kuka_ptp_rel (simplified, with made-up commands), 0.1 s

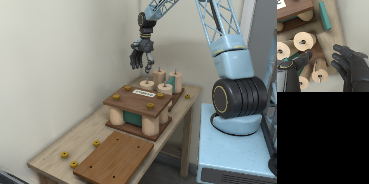R joints 64 37 17 92 -4 52 -12, 528 -547 198, 10 8 -99, 81 -59 4, 64, tips 0 -46 176, 30 40 178, 0 41 178, -30 40 178. Torso joints 503. Base. Camera 197 785 754, 23 -85 -47, -97 -25 -3

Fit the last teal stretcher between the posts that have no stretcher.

PTP_REL {A1 -1.35, A2 0.18, A3 1.03, A4 0.49, A5 -1.98, A6 -0.37, A7 0.20}
GRIP(56.9)
SET_index({index_x 0.0, index_y -1.9, index_z 0.1})
SET_middle({middle_x 0.0, middle_y -1.9, middle_z 0.1})
SET_ring({ring_x 0.0, ring_y -1.8, ring_z 0.1})
